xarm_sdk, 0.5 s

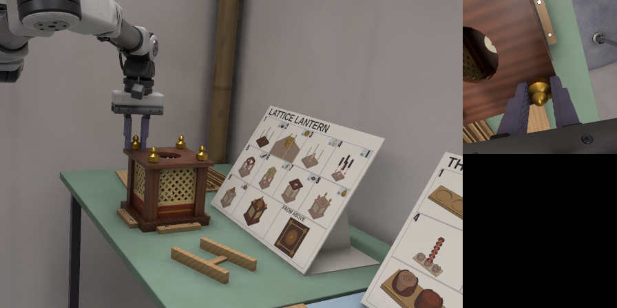R 535 -74 166, 0 1 -100, -99 11 0, 25. Base. Camera 160 -1197 420, 48 85 -22, 88 -47 9
arm.set_servo_cartesian([534.7, -74.0, 166.2, 179.9, 0.3, -96.1])
arm.set_gripper_position(191)
base.move(0.0, 0.0, 0.0)

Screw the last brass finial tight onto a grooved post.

arm.set_servo_cartesian([534.7, -74.0, 166.2, 179.9, 0.3, -76.7])
arm.set_gripper_position(306)
base.move(-0.1, 0.0, 0.0)
